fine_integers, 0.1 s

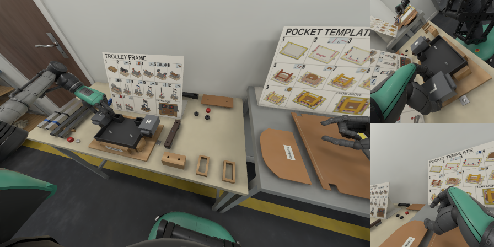R 469 -324 945, 25 85 -47, 90 -2 44, 17, tips 15 24 124, 15 69 126, 7 43 74, -10 40 66, -21 39 60. L 460 520 851, 1 -1 -100, 3 100 -1, 52, tips 15 -12 124, 23 -79 125, 6 -79 124, -10 -43 56, -22 -42 51. Base. Head 14 40. Camera 152 18 1252, 63 19 -75, 24 -97 -4
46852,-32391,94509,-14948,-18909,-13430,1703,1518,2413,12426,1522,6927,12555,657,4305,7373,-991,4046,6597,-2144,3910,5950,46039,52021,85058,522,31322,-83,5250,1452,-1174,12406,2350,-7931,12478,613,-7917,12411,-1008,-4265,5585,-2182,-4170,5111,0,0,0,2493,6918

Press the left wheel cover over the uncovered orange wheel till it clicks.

47070,-32168,94526,-14969,-18921,-13390,1683,1523,2401,12426,1502,6920,12515,648,4337,7391,-992,4046,6602,-2094,3917,5934,46005,52119,84142,540,31444,-73,3748,1692,-4370,11731,2220,-6624,12316,543,-6536,12142,-1076,-4262,5556,-2142,-4169,5121,-1,-8,-1,2498,6919
